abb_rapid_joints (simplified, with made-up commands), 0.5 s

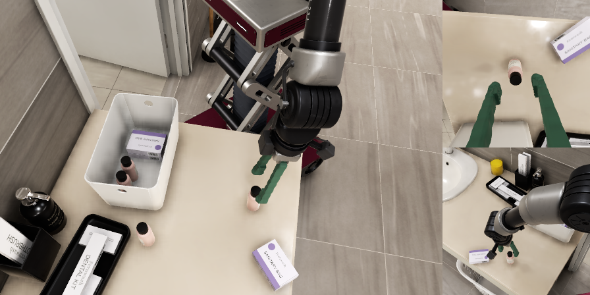R joints -68 53 -12 91 -4 36 93, 371 469 117, 17 -10 -98, 50 87 -1, 51. Torso joints 285. Camera 644 715 794, -31 -45 -83, -83 56 0
MoveAbsJ [-67.8,53.4,-12.3,91.0,-3.7,36.3,93.2], v10, fine, tool0;
g_MoveTo 51.1;
Set_torso [284.7];

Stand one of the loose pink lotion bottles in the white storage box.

MoveAbsJ [-66.7,59.8,-12.1,89.7,-3.0,31.0,93.0], v150, fine, tool0;
g_MoveTo 37.8;
